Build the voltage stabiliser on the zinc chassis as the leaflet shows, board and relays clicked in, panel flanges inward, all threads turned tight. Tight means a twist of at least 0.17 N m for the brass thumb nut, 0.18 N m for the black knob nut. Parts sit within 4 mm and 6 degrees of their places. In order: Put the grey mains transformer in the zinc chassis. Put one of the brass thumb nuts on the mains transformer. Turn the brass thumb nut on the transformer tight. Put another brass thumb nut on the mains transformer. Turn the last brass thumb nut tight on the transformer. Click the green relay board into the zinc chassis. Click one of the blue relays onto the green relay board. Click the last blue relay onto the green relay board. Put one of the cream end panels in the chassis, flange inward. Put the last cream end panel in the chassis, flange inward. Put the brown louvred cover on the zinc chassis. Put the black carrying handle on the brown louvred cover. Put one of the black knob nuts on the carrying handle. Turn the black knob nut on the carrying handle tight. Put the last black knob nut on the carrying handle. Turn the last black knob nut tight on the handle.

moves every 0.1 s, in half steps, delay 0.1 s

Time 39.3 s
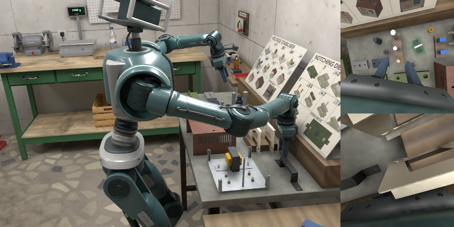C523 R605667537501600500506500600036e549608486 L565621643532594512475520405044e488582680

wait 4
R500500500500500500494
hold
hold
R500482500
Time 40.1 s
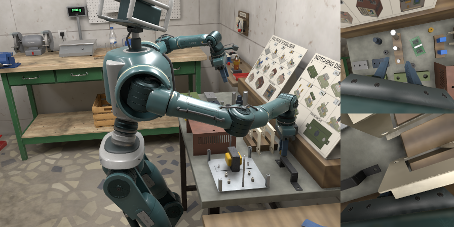C523 R605667536501600500506500600021e549608486 L565621643532594512475520405044e488582680

R500460500
R500430500
R498408499
R493396496499498502500
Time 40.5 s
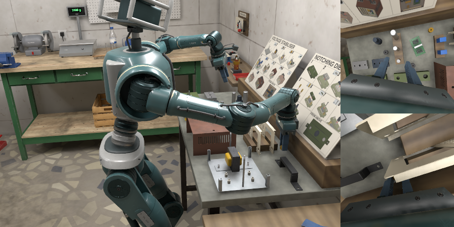C523 R605659536501600501506499600021e550604484 L565621643532594512475520405044e488582680

R484394492499494502500e505460482
R465406480499486502500
R444426469499476502500e492470437
R423454456499468502500e483472415
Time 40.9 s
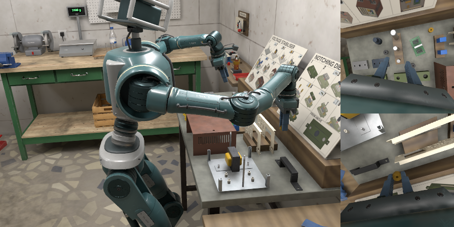C523 R601637534501600500501500600021e551596479 L565621643532594512475520405044e488582680

R408478447501462503500e472474401
R401496443501458503500e464488403
R400506445500458504500e460500415 L500500500
R408524451498462504500
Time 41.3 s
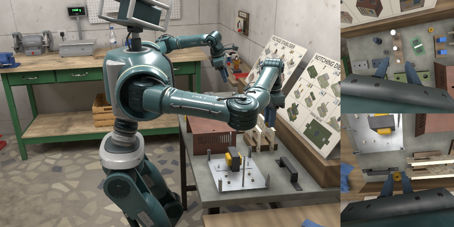C523 R585630525501600500478500598021e545591459 L565621643532594512475520405044e488582680

R424542459499468502500
R448564474501478503500
R473578486501488503500
R489576495
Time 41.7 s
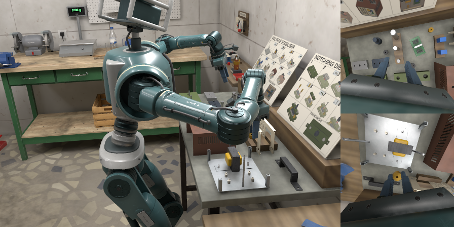C523 R567638515501600500452500588021e537595446 L565621643532594512475520405044e488582680

R496562498
R498538499
R500520500
hold
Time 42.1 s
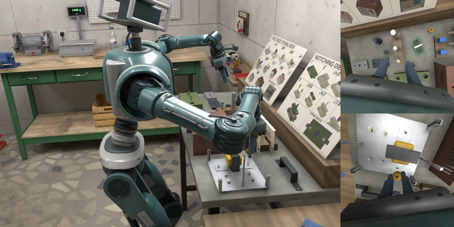C523 R566652514500600500451500587021e535600445 L565621643532594512475520405044e488582680

hold
hold
R502514501500502500500
R504528502501504498500
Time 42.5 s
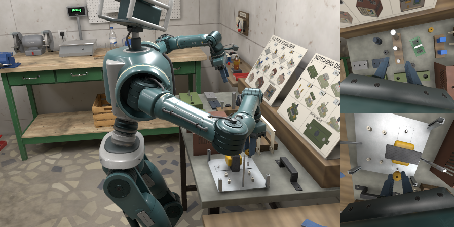C523 R566653514500600500451500587021e535601445 L565621643532594512475520405044e488582680

R502528501
R500518500
hold
R499502502
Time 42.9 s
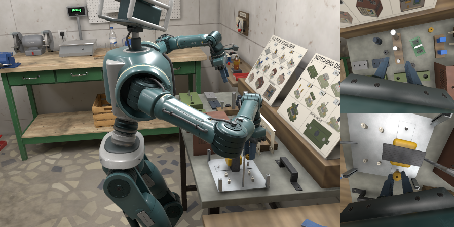C523 R566658514501600500452500588021e534603445 L565621643532594512475520405044e488582680

hold
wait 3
R500502500
R500504500
R500508500
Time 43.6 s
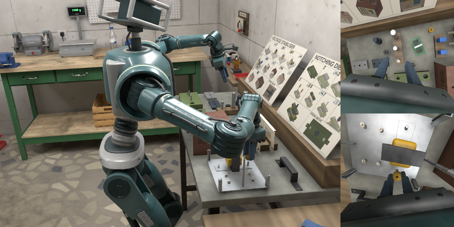C523 R566658514501600500452500588021e534603445 L565621643532594512475520405044e488582680

R500508500499500502500
R498510499
R497510501
R500510500
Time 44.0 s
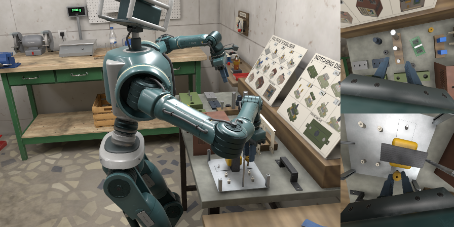C523 R566660514500600500452500588021e534604446 L565621643532594512475520405044e488582680

R500510500
R500512500
R500510500
R500510500
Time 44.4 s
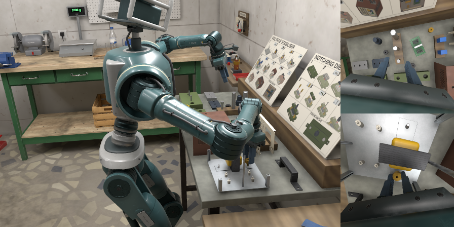C523 R566662514500600500452500588021e534605446 L565621643532594512475520405044e488582680

R500508500
R500506500
R500500500
hold
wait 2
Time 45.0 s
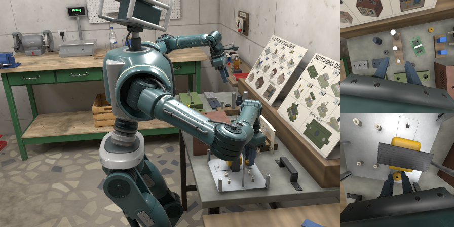C523 R566664514500600500452500588021e534606446 L565621643532594512475520405044e488582680

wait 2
R500500500500544500500
R500500500500590500500
R498500499500608500500
R498500499500608500500
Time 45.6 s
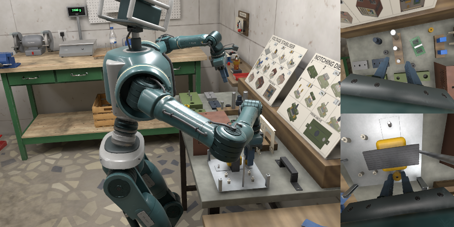C523 R566664514500600500483500599021e534607446 L565621643532594512475520405044e488582680

R497500501500610500500
R497500501500610500500
R497500501500608500500
R497500501500608500500
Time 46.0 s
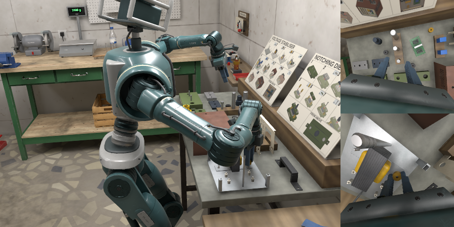C523 R566664514500600500568500574021e533610446 L565621643532594512475520405044e488582680

R499500502500610500500
R499500502500610500500
R499500502500610500500
R499500502500608500500
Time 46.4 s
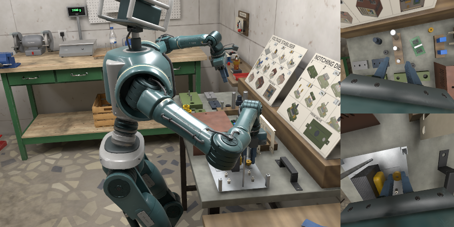C523 R566664514500600500599500511021e532613446 L565621643532594512475520405044e488582680

R498500504500608500500
R498500504500610500500
R498500504500608500500
R498500504500608500500
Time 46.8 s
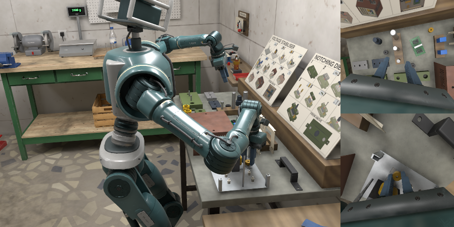C523 R566664514500600500569500428021e530617447 L565621643532594512475520405044e488582680

R500500504500610500500
R500500504500610500500
R501500503500608500500
R501500503500604500500
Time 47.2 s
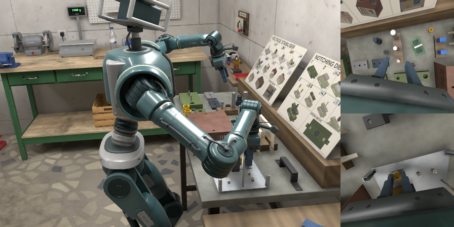C523 R565664514500600500495500400021e529621449 L565621643532594512475520405044e488582680

R501500503498580499500
R501500503498550499510e503500504
R501500503500524500507
R500500500
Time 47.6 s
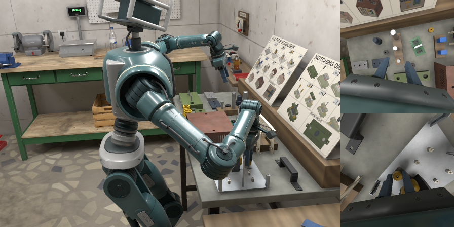C523 R565664514500600500447500415030e528623450 L565621643532594512475520405044e488582680

hold
R500496500500492500500
R500482500500450500500
R501468498500408500500
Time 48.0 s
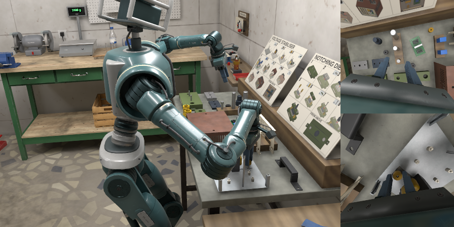C523 R565663514500600500451500413028e528623450 L565621643532594512475520405044e488582680

R503476499500392500500
R500492500500394500500
R500498500500396500500
R500500500500396500500
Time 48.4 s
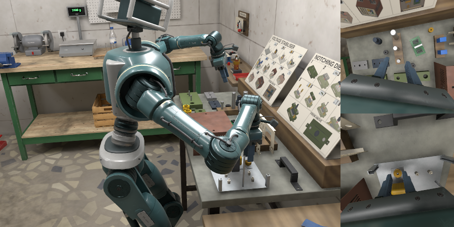C523 R566659514500600500517500401028e531617448 L565621643532594512475520405044e488582680

R500500500500398500500
R500500500502396501500
R500500500502396501500
R500500500500396500500
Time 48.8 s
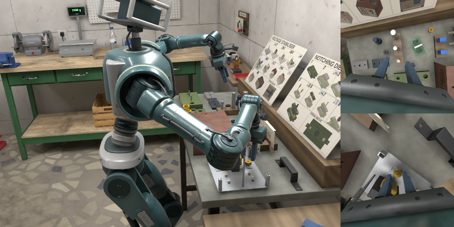C523 R566659514500600500586500450028e532613447 L565621643532594512475520405044e488582680

R500500500500398500500
R500500500500398500500
R501500498500398500500
R501500498500398500500
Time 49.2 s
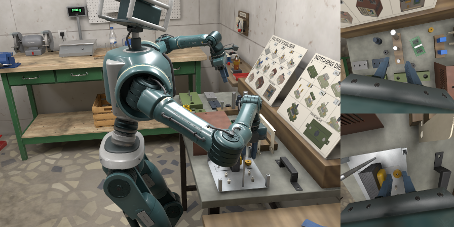C523 R566659514500600500597500524028e533610446 L565621643532594512475520405044e488582680

R500500500500396500500
R499502502500396500500
R500510500500392500500
R500518500500388500500
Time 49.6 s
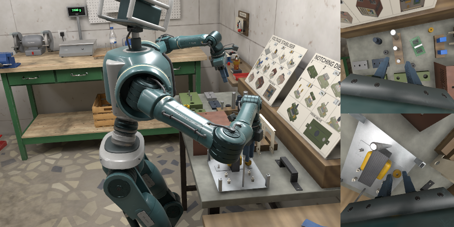C523 R566659514500600500553499585028e533608446 L565621643532594512475520405044e488582680

R500520500499386502500
R500518500500390500500
R500514500500416500500
R500508500500450500488
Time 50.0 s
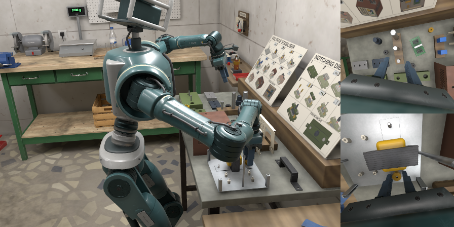C523 R566664514500600500474500597028e534606446 L565621643532594512475520405044e488582680

R500504500500476500500
hold
hold
R499502502500510500500
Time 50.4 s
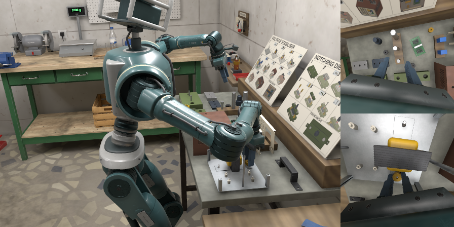C523 R566664514500600500459500591022e534606446 L565621643532594512475520405044e488582680

R499502502500550500493
R499502502500594500500
R499502502500616500500
R499502502500618500500
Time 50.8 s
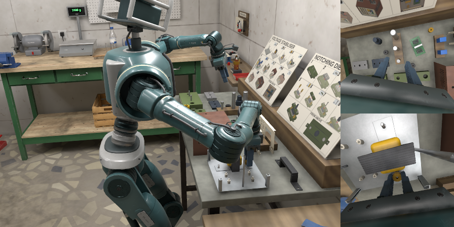C523 R566664514500600500505500600021e533607446 L565621643532594512475520405044e488582680

R499502502500620500500
R499502502500620500500
R499502502500620500500
R499502502500620500500
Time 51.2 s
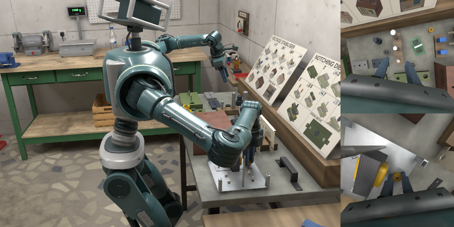C523 R566664514500600500573500568021e532611446 L565621643532594512475520405044e488582680

R499500502500622500500
R499500502500622500500
R499500502500620500500
R499500502500620500500
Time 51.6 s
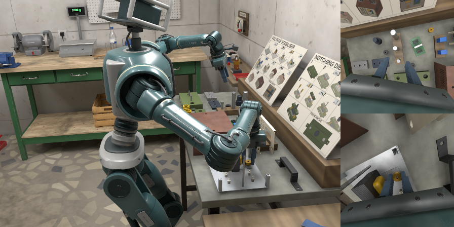C523 R566664514500600500597500476021e531614447 L565621643532594512475520405044e488582680

R499500502500620500500
R501500503500622500500
R501500503498620499500
R501500503498620499500
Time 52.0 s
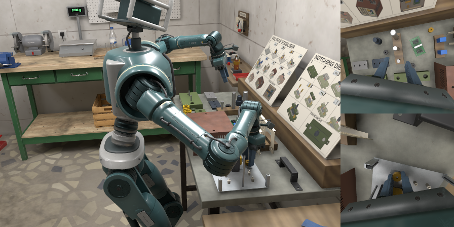C523 R566664514500600500542500409021e530619448 L565621643532594512475520405044e488582680

R501500503500620500500
R501500503501614498500
R501500503501588498500
R501500503500554500500e499502502
